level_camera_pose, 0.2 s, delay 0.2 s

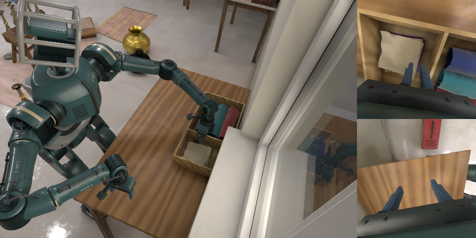R -165 953 422, 0 100 0, -95 0 31, 72. L 184 1027 751, -6 99 -13, 39 14 91, 18. Base. Camera 1102, 5 76 65, 100 -6 0
R459738355500600500405500531072 L546757438494599487539514591018 B500500500

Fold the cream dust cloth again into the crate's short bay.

L545747440494599487539514591018
